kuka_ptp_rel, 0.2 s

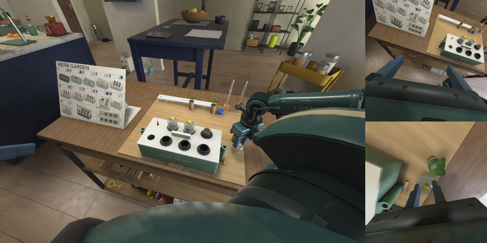R joints 74 106 -100 125 -101 67 32, 250 -451 63, 0 0 -100, -19 -98 0, 30. L joints 120 68 -103 131 -87 51 -158, 429 149 319, 50 -51 -70, -71 -71 1, 110. Torso joints 380. Base. Head -35 44. Camera 97 -47 533, 59 -42 -69, -58 -82 0

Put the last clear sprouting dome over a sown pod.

R: PTP_REL {A1 -0.05, A2 -0.11, A3 -0.05, A4 -0.10, A5 -0.03, A6 -0.08, A7 0.03}
R: GRIP(0.0)
